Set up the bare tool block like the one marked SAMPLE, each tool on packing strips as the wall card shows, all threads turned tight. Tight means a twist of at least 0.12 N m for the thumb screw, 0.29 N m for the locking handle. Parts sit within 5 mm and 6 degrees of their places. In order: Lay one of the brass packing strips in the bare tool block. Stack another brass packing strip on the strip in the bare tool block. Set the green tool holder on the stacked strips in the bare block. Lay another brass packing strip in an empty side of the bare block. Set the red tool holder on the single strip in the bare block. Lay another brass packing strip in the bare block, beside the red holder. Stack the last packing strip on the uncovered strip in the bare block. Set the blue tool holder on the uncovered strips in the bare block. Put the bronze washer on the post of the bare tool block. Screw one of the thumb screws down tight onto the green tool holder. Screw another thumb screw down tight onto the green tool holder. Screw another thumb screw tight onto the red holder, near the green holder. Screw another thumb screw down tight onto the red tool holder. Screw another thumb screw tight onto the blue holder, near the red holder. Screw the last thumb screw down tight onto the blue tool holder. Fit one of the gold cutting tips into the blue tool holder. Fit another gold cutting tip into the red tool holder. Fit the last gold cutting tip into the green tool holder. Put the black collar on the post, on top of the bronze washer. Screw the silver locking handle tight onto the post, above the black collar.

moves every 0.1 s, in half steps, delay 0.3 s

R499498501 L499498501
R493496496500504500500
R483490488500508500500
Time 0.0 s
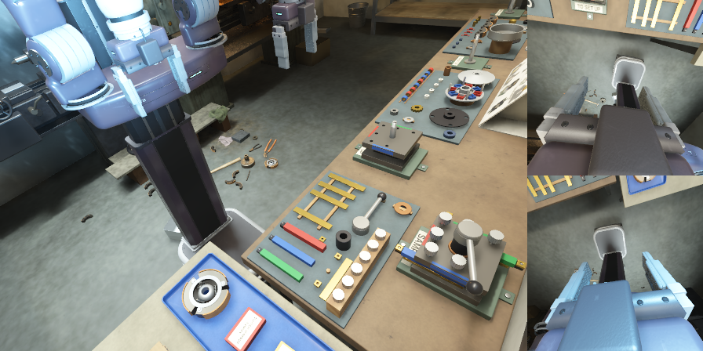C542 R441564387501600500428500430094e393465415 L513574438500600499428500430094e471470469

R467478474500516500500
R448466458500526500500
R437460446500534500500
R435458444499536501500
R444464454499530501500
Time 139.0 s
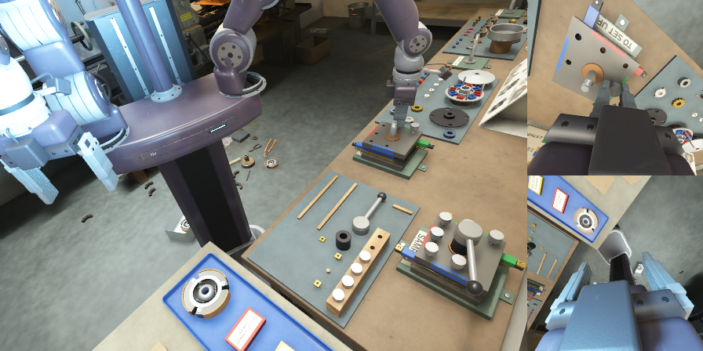C542 R415573336500600499401500488094e391484392 L580630433500600500544500590021e536518436

L497498500499620501500
L497498500499620501500
L497498500499620501500
L497498500499620501500
L497498500499620501500
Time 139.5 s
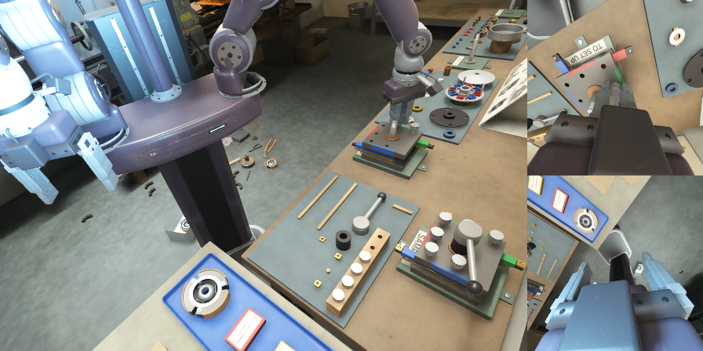C542 R415573336500600499401500488094e391484392 L579630433500600500599500513021e536518436

L497498500499620501500
L497498500499622501500
L497498500499622501500
L497498500499620501500
L499498499499620501500
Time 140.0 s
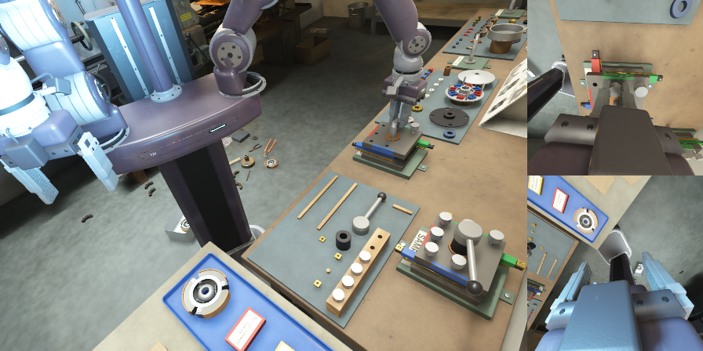C542 R415573336500600499401500488094e391484392 L579630433501600500555500416021e536518436

L499498499499620501500
L499498499500620500500
L499498499499620499500
L499498499497622500500
L499498499499622501500
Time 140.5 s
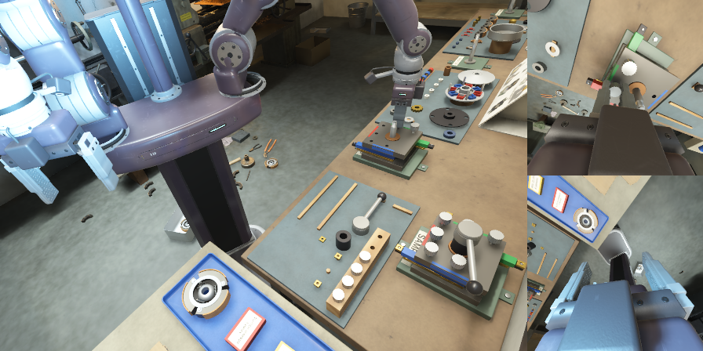C542 R415573336500600499401500488094e391484392 L579630433500600500448500414021e536518436

L499498499499620501500
L497498497499620501500
L497498497499620501500
L497498497499620501500
L496498499499620501500
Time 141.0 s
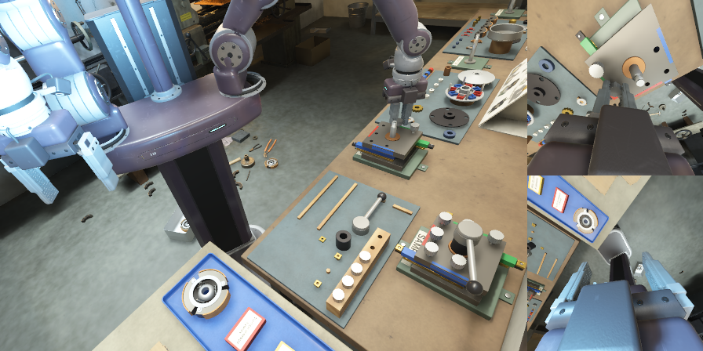C542 R415573336500600499401500488094e391484392 L579630433500600500400500510021e536518436

L496498499499620501500
L496498499499612501510
L496498499499572501505
hold
hold
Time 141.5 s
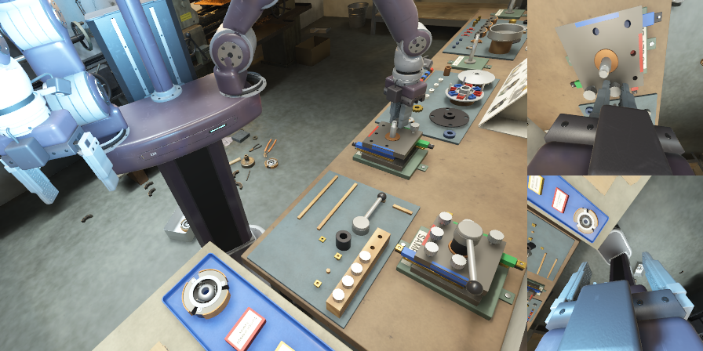C542 R415573336500600499401500488094e391484392 L580630433500600500465500594023e536518436

hold
hold
hold
L497498500500450500500
L497498500501402499500
L499498501501382499500
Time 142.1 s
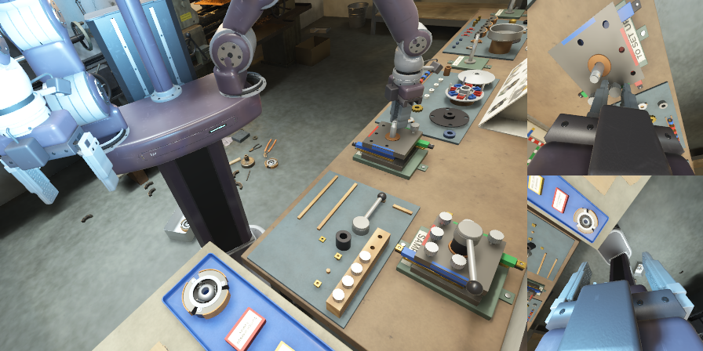C542 R415573336500600499401500488094e391484392 L579630433500600500485500599026e536518436

L497498500501380499500
L497498500500380500500
L497498500500380500500
L499496501501378499500
L499496501501378499500
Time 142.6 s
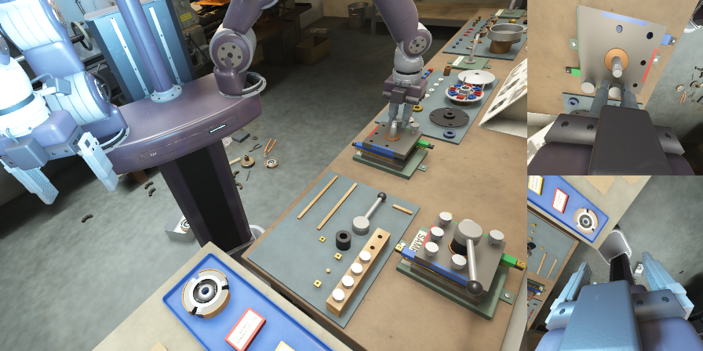C542 R415573336500600499401500488094e391484392 L579630433500600500419500558026e536518436

L497498500500380500500
L497498500500380500500
L497498500501380501500
L497498500500380500500
L497498500501380499500
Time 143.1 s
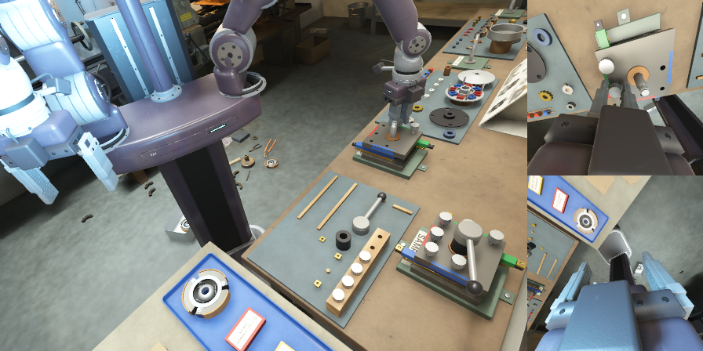C542 R415573336500600499401500488094e391484392 L579630433500600500412500452026e536518436

L497498500501380499500
L497498500500380500500
L497496500500380500500
L499496501500378500500
L500498500501380499500
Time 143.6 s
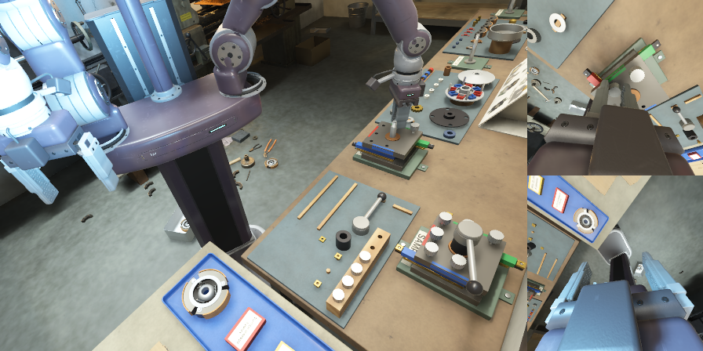C542 R415573336500600499401500488094e391484392 L579630433500600500505500400026e536518436

L497498500501380499500
L497498500500380500500
L497498500500380500500
L497498500501380499500
L497498500501380499500
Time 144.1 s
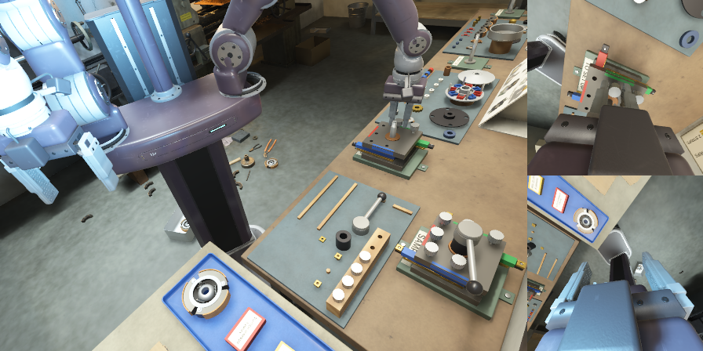C542 R415573336500600499401500488094e391484392 L579630433500600500592500462026e536518436

L497498500500378500500
L497498500500378500500
L499496501501388499474
L499496501501430499500
L497498500500474500500
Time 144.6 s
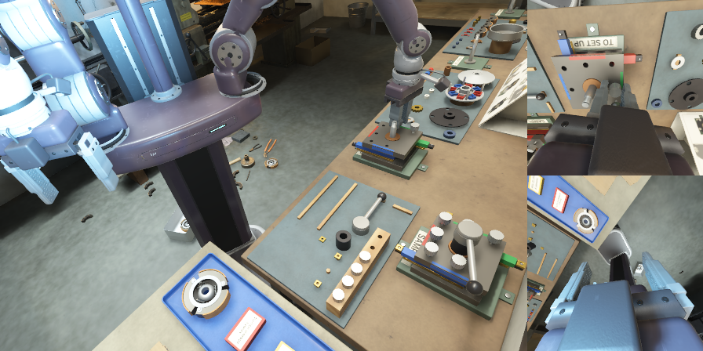C542 R415573336500600499401500488094e391484392 L579630433500600500566500575026e536519436

hold
L497498500500510500500
L497498500500552500500
L497498500500594500500
L497498500500616500500
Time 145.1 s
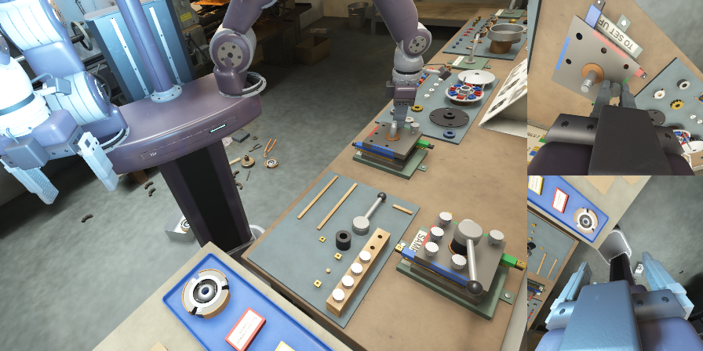C542 R415573336500600499401500488094e391484392 L579630433500600500529500596020e535519436

L497498500499620501500
L497498500499620501500
L497498500499620501500
L497498500499620501500
L497498500499620501500
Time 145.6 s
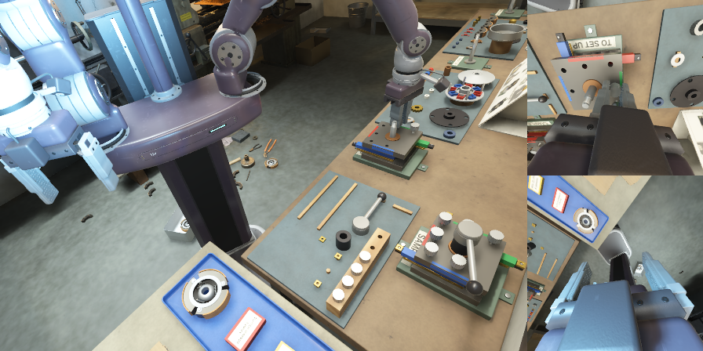C542 R415573336500600499401500488094e391484392 L579630433500600500589500545020e535519436

L497498500499622501500
L497498500499622501500
L497498500499620501500
L497498500499620501500
L497498500499620501500
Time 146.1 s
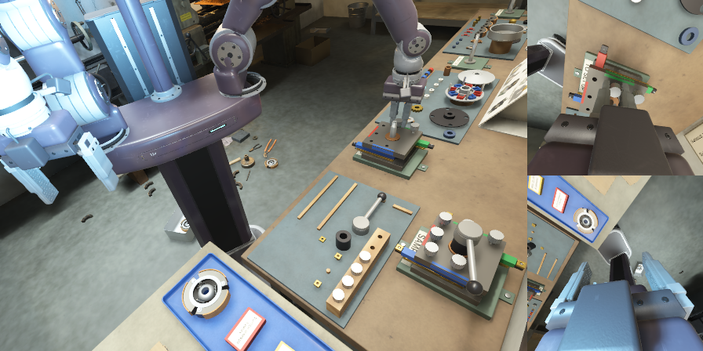C542 R415573336500600499401500488094e391484392 L579630433501600500571500430020e535519436

L497498500499620501500
L497498500499620501500
L497498500500620500500
L497498500500620500500
L497498500499622501500
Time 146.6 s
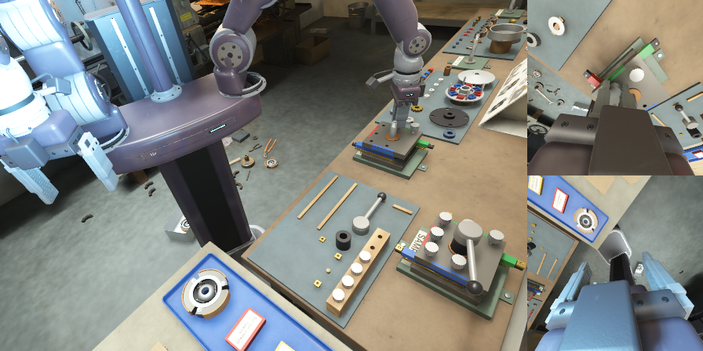C542 R415573336500600499401500488094e391484392 L579630433500600500479500402020e535519436

L497498500499622501500
L497498500499620501500
L497498500499620501500
L497498500499620501500
L497498500499620501500
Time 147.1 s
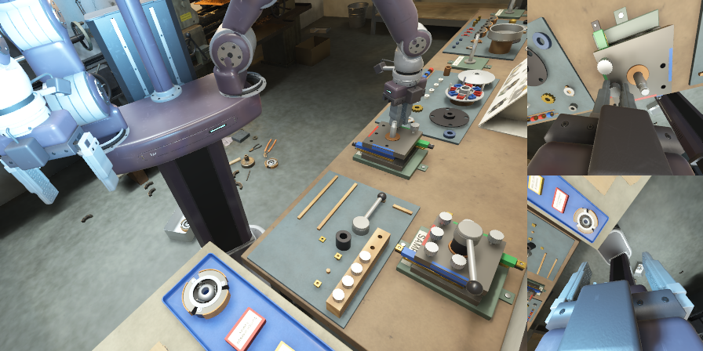C542 R415573336500600499401500488094e391484392 L579630433500600500403500477020e535519436

L497498500499620501500
L497498500499620501500
L497498500499612501510
L497498500499572501506
hold
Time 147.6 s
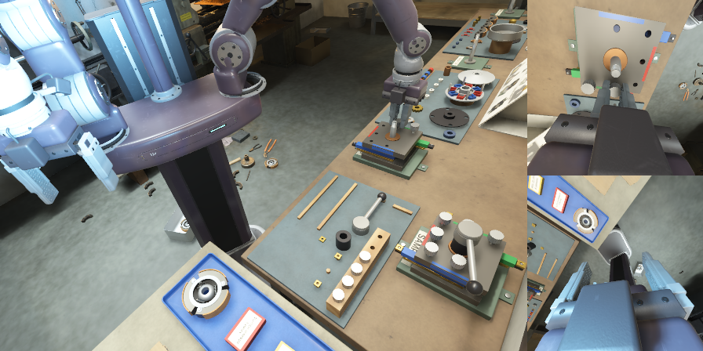C542 R415573336500600499401500488094e391484392 L579630433500600500436500577020e535519436

hold
hold
hold
L497498500500454500500
L497498500501406499500
L497498500501386499500
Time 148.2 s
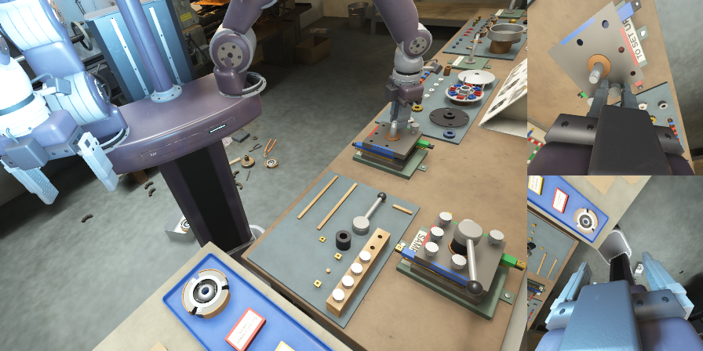C542 R415573336500600499401500488094e391484392 L579630433500600500485500599026e536519436

L497498500501386499500
L497498500500386500500
L497496500500386500500
L499496501501386499500
L497498500501386499500
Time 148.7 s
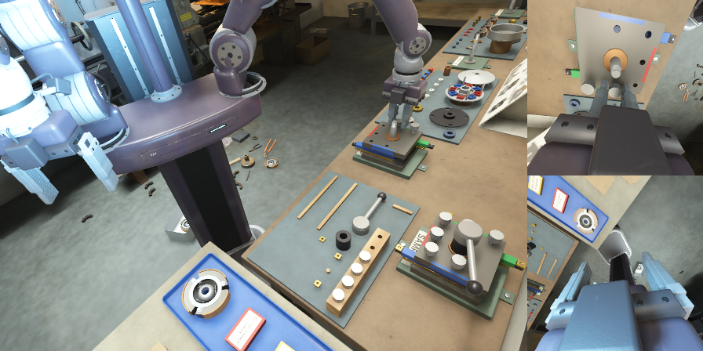C542 R415573336500600499401500488094e391484392 L579630433500600500421500561026e535519436

L497498500500386500500
L497498500500386500500
L497498500501384501500
L497498500501386501500
L500498500500386500500
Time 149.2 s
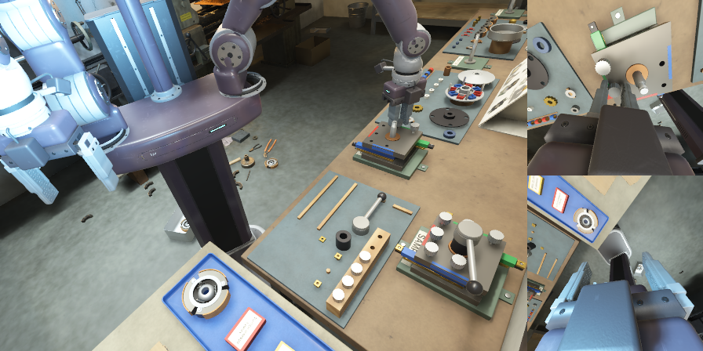C542 R415573336500600499401500488094e391484392 L579630433500600500408500461026e535519436

L499498501501386499500
L497498500501386499500
L497496500501394499474
L497496500500432500500
hold
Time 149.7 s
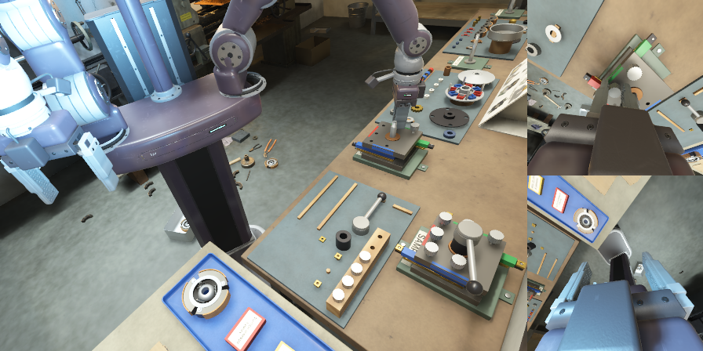C542 R415573336500600499401500488094e391484392 L579630433500600500490500400026e536519436

hold
hold
L497498500500500500500
hold
hold
L497498500500548500500
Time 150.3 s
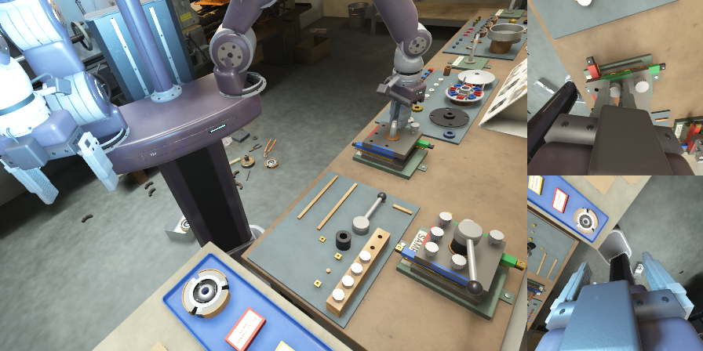C542 R415573336500600499401500488094e391484392 L579630433500600500540500409020e535519436

L497498500499594499500
L497498500497612500500
L497498500499614501500
L497498500500614500500
L499498499500614500500
L499498499499614501500
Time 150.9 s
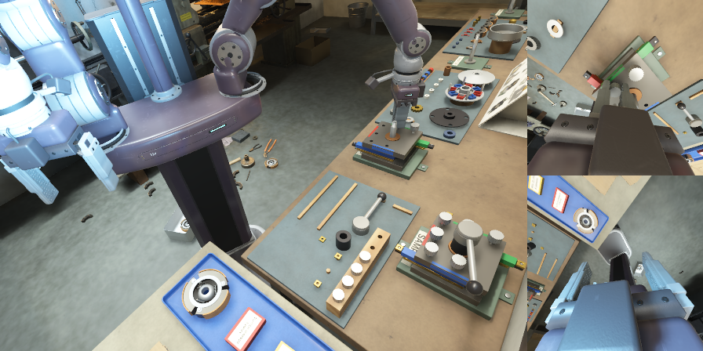C542 R415573336500600499401500488094e391484392 L579630433500600500476500403020e535519436

L499498499499614501500
L497498500497614500500
L497498500497614500500
L497498500500614500500
L497498500500614500500
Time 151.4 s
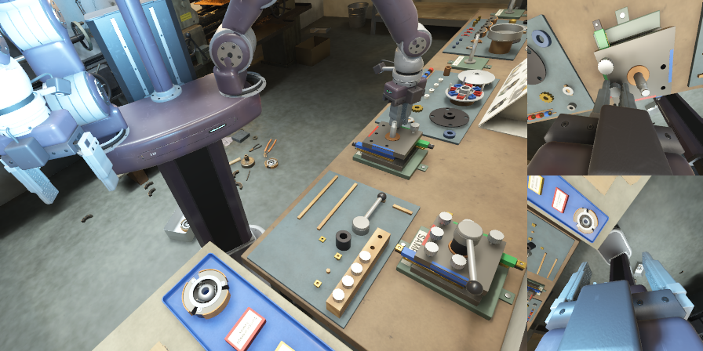C542 R415573336500600499401500488094e391484392 L579630433500600500404500474020e535519436

L497498500499616501500
L497498500499608501500
L497498500500568500500
L497498500500526500500
hold
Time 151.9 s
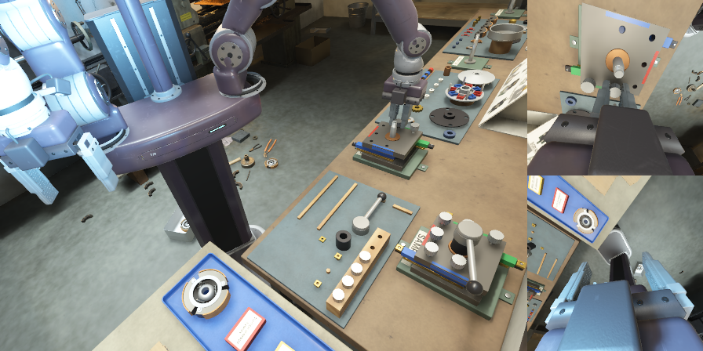C542 R415573336500600499401500488094e391484392 L579630433500600500429500571022e535519436

hold
L499498501500502500510
L499498501500502500505
hold
hold
L499494499
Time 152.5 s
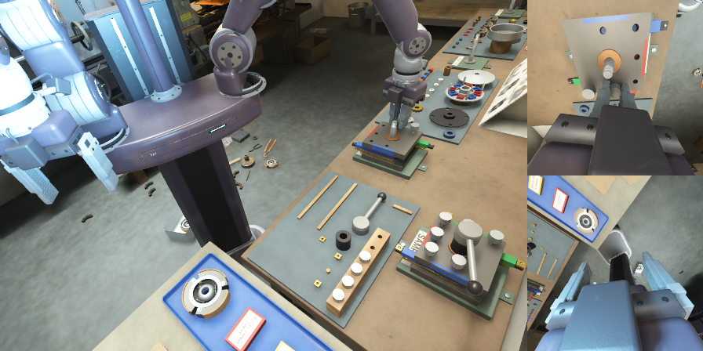C542 R415573336500600499401500488094e391484392 L579630433500600500445500584031e535519436

L497474500
L496454499500498500500
L489440486500486500500
L482436467500472500500
L467446437500446500500
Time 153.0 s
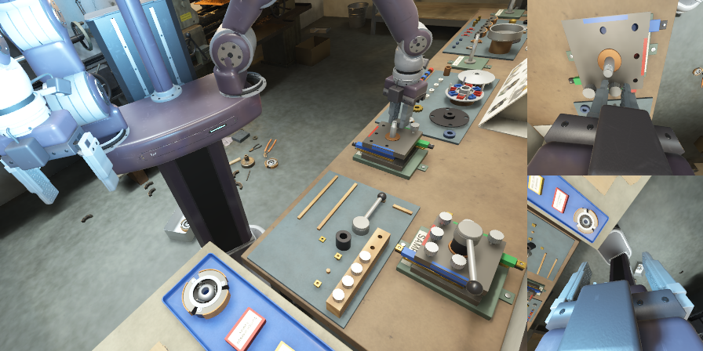C542 R416573336500600499401500488094e391484392 L579628433500600500445500584026e535518436

L455460410500420500512
L446474391501406501500
L441486384501400501500
L439500384500396500500
L440508383500396500500
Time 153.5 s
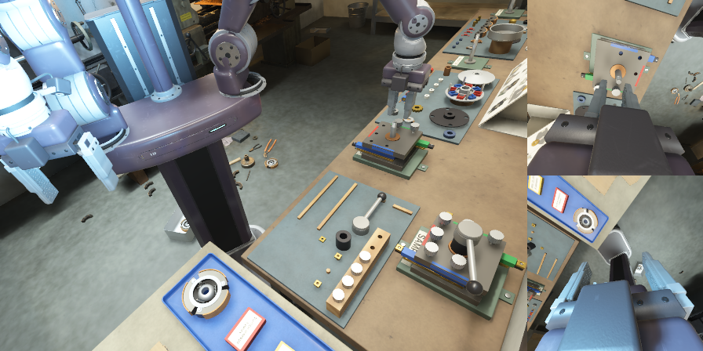C542 R415573336500600499401500488094e391484392 L573614420501600500418501557038e525507430

L440518383500396500500
L440524383499396499500
L442530381497396500500
L442536381497396500500
L441538384499396499500
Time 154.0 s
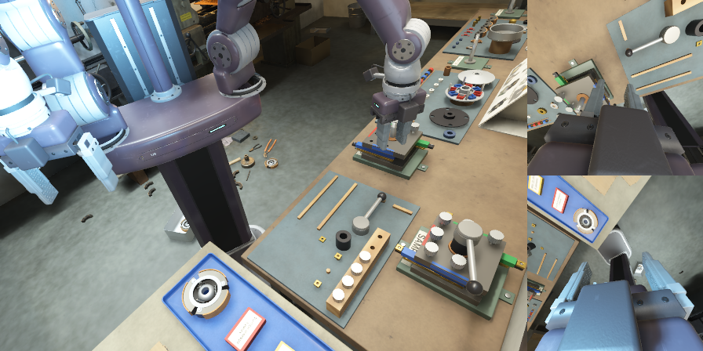C542 R415573336500600499401500488094e391484392 L558615389500600501406501466038e518507413

L441540384499396499500
L443540389497400500500
L447538396496408499500
L455536413496422499500
L465532431497438500500
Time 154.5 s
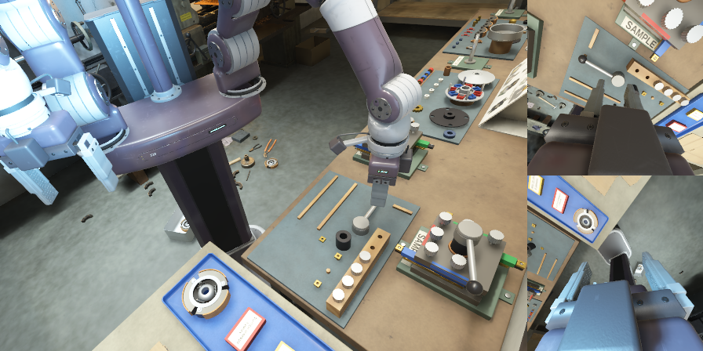C542 R415573335500600499401500488094e391484392 L544624357500600502474502403038e512517393

L477526453497458500500
L486520471499476499500
L493512487499488499500
hold
hold
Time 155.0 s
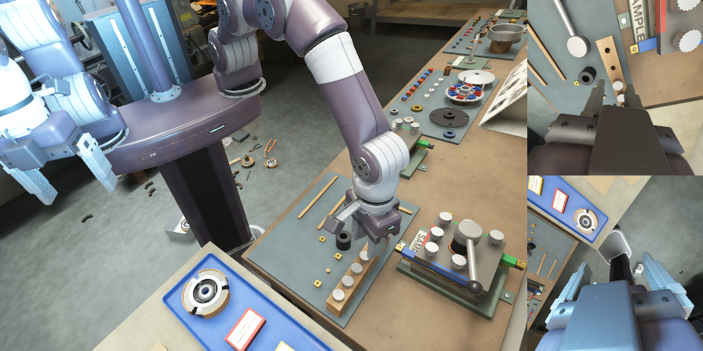C542 R415573335500600499401500488094e391484392 L533633335500600501538501408038e508529380

hold
hold
hold
L501498504
hold
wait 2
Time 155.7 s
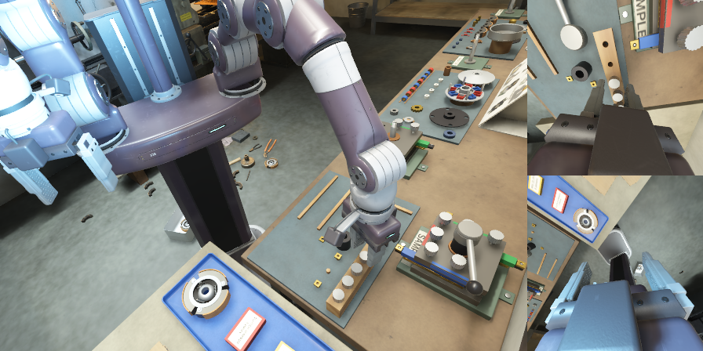C542 R415573335500600499401500488094e391484392 L532635334500600500543500410038e507531379

L499510501
L499518501
L500520503
L500518503
L500516503
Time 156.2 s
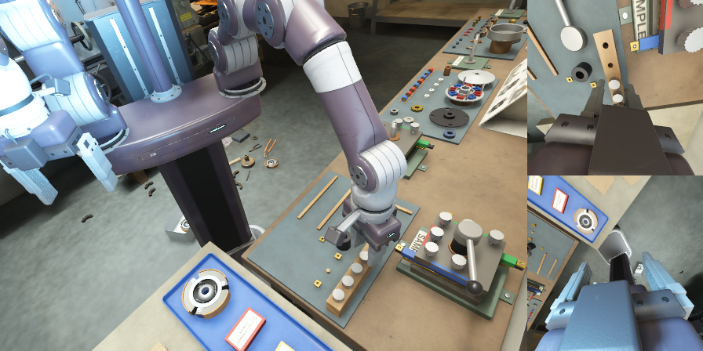C542 R415573335500600499401500488094e391484392 L533636334500600500543500410038e507532379

L499510501
L499506501
L499502501499500501462
L499500501
L499498501500500500500
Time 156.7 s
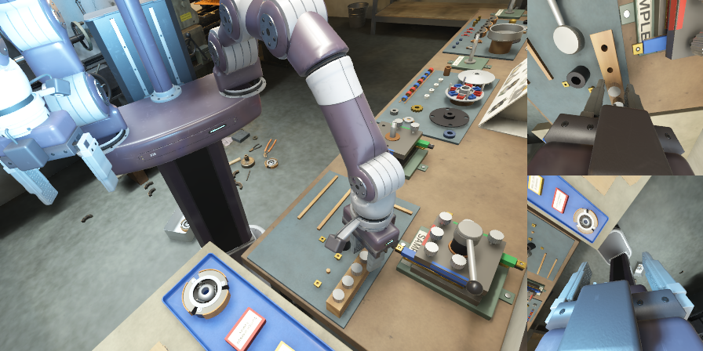C542 R415573335500600499401500488094e391484392 L533641334500600500543500410038e508535378

hold
hold
hold
L499482501
L500464503
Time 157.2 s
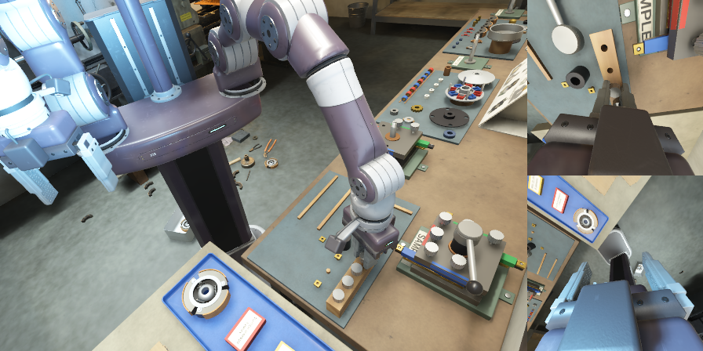C542 R415573335500600499401500488094e391484392 L533641334500600500543500410021e508536378

L500448503
L500442506500498500500
L504438516500490500500
L512438536500478500500
L524438568501456501500
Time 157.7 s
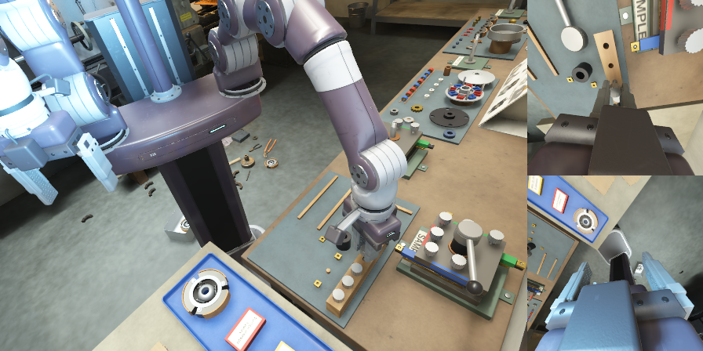C542 R415573335500600499401500488094e391484392 L533633334500600500543499410021e507531379

L536438598501434501500
L543440617501422499500
L546444625503418500500
L546450625503416500500
L546454625503414500500
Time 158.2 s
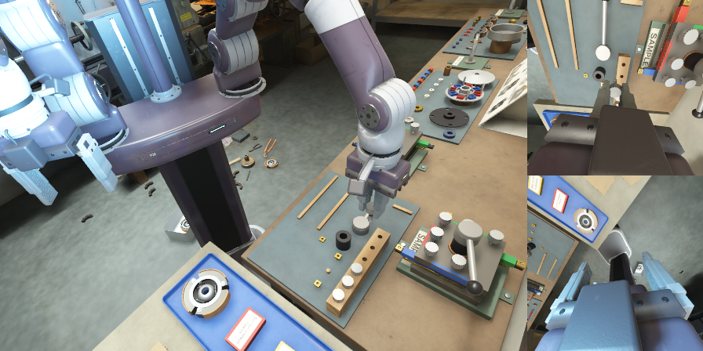C542 R415573335500600500401500488094e391484392 L539617351500600499574499433021e508515391

L547460627503414500500
L547468627503414500500
L547478627503416500500
L547488627503416500500
L546498628504414499500
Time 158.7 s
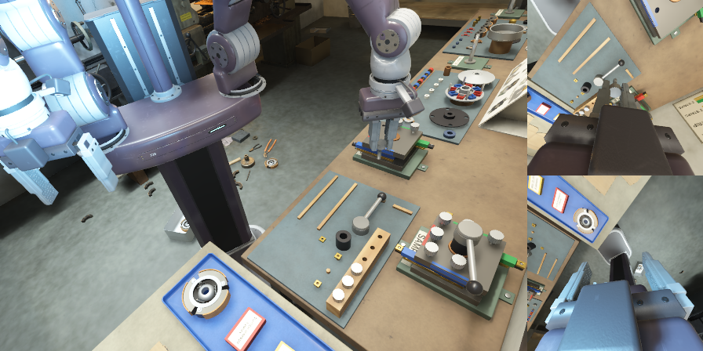C542 R415573335500600500401500488094e391484392 L551605384500600499600500504021e510501412

L546508625504414499500
L544524621501418499500
L542536613501424499500
L533552595504436499500
L527564574504450499500
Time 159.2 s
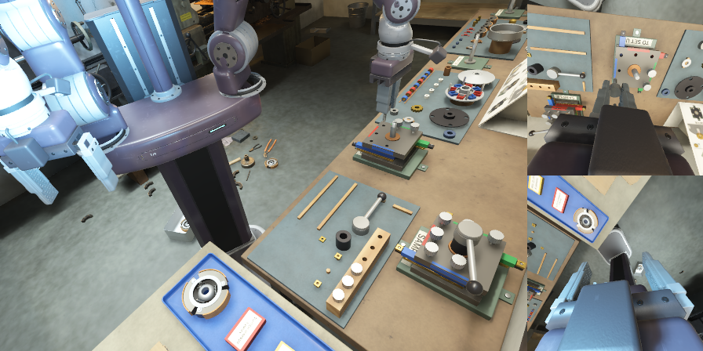C542 R415573336501600500401500488094e391484392 L564605417499600499568501574021e514499429

L517564550501466499500
L511556531501480499500
L504534516501490499500
hold
hold
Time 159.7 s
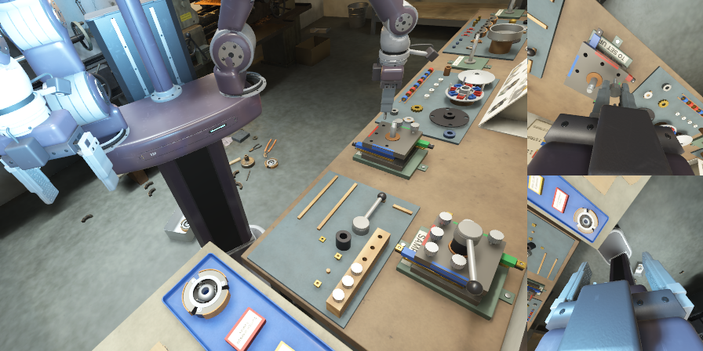C542 R416573336500600499401500488094e391484392 L571621438499600500526501597021e528510439

hold
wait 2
L497498500
L496498499
hold
hold
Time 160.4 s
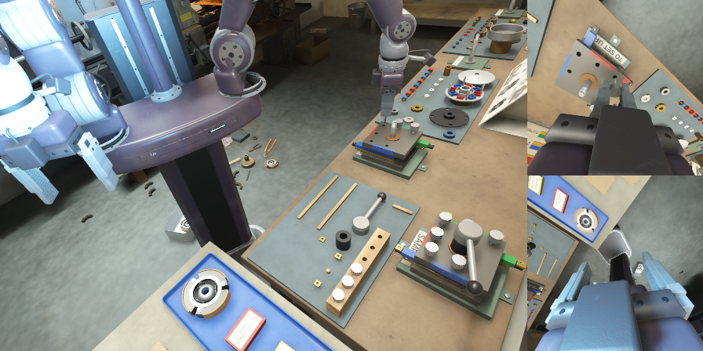C542 R415573336500600499401500488094e391484392 L572623439500600500525500597021e528511440

hold
L497504500
L497508500
L499510501
L499510501
L497510500
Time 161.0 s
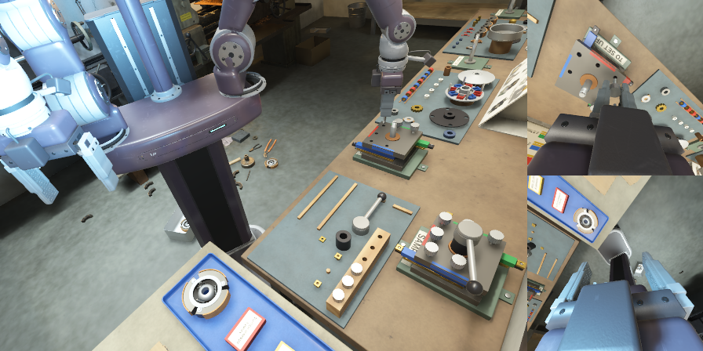C542 R415573336500600499401500488094e391484392 L571623438500600500525500597021e528511439

L499506499
L497502500
L497500500
hold
hold
